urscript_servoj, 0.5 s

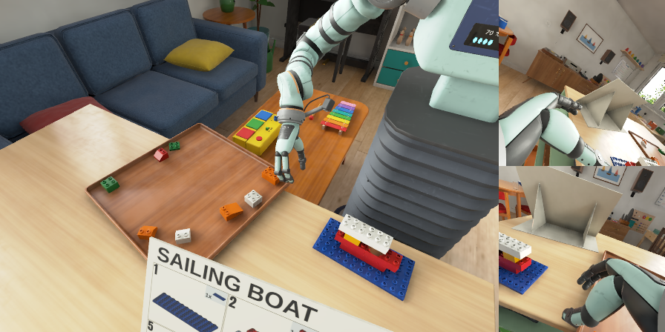R joints -22 39 1 131 57 -62 52, 318 -281 93, 7 44 -89, 99 -15 0, 42, tips 13 12 104, 17 66 105, 4 67 105. L joints 2 80 -45 106 24 39 96, 361 278 153, 10 -98 -16, -99 -11 5, 81, tips 13 10 103, 18 -89 104, 3 -89 105. Torso joints 287. Base. Camera 754 -138 549, -61 -38 -70, -53 85 0
servoj([-0.3867, 0.6861, 0.0204, 2.2949, 1.0026, -1.0904, 0.9093]) # right
rq_move(122) # right
set_thumb([0.013, 0.012, 0.104]) # right
set_index([0.017, 0.066, 0.105]) # right
set_middle([0.004, 0.067, 0.105]) # right
servoj([0.0367, 1.3881, -0.7827, 1.8580, 0.4199, 0.6849, 1.6830]) # left
rq_move(0) # left
set_thumb([0.013, 0.010, 0.103]) # left
set_index([0.018, -0.089, 0.104]) # left
set_middle([0.003, -0.089, 0.105]) # left
set_torso([0.287])
set_base([0.000, 0.000, 0.0000])

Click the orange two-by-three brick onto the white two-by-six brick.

servoj([-0.5296, 0.7634, 0.1158, 2.1106, 1.1773, -0.8171, 0.5859]) # right
set_thumb([0.012, 0.012, 0.104]) # right
set_middle([0.004, 0.066, 0.105]) # right
servoj([0.0381, 1.3853, -0.7851, 1.8549, 0.4180, 0.6850, 1.6835]) # left
set_torso([0.288])
set_base([0.000, 0.000, 0.0002])
